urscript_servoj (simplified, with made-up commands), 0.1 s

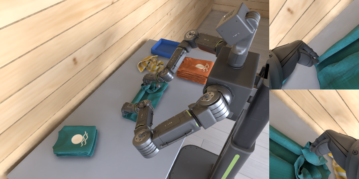R joints 82 35 -119 109 7 -68 111, 551 -110 67, 34 0 -94, 94 0 34, 0, tips 12 34 103, 18 38 104, 3 41 107, -11 38 102, -23 39 92. L joints 53 43 -88 106 -4 -63 90, 551 142 35, 35 0 -94, -94 0 -35, 0, tips 12 -29 105, 19 -41 105, 1 -42 105, -11 -39 102, -23 -40 92. Torso joints 743. Base. Camera 55 787 981, 40 -61 -68, -86 -51 -5
right: servoj([1.4225, 0.6127, -2.0742, 1.9059, 0.1188, -1.1867, 1.9339])
right: rq_move(255)
right: set_thumb([0.012, 0.034, 0.103])
right: set_index([0.018, 0.038, 0.104])
right: set_middle([0.003, 0.041, 0.107])
right: set_ring([-0.011, 0.038, 0.102])
right: set_little([-0.023, 0.039, 0.092])
left: servoj([0.9180, 0.7571, -1.5320, 1.8545, -0.0636, -1.0979, 1.5702])
left: rq_move(255)
left: set_thumb([0.012, -0.029, 0.105])
left: set_index([0.019, -0.041, 0.105])
left: set_middle([0.001, -0.042, 0.105])
left: set_ring([-0.011, -0.039, 0.102])
left: set_little([-0.023, -0.040, 0.092])
set_torso([0.743])
set_base([0.000, 0.000, 0.0000])

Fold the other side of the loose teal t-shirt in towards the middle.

right: servoj([1.4133, 0.6045, -2.0904, 1.8917, 0.1018, -1.1820, 1.9550])
right: set_thumb([0.017, 0.063, 0.088])
right: set_index([0.016, 0.023, 0.096])
right: set_middle([0.004, 0.029, 0.100])
right: set_ring([-0.010, 0.039, 0.102])
left: servoj([0.9077, 0.7556, -1.5351, 1.8559, -0.0768, -1.1012, 1.5784])
left: set_thumb([0.017, -0.064, 0.087])
left: set_index([0.015, -0.022, 0.095])
left: set_middle([0.004, -0.033, 0.100])
left: set_ring([-0.011, -0.038, 0.102])
set_torso([0.744])
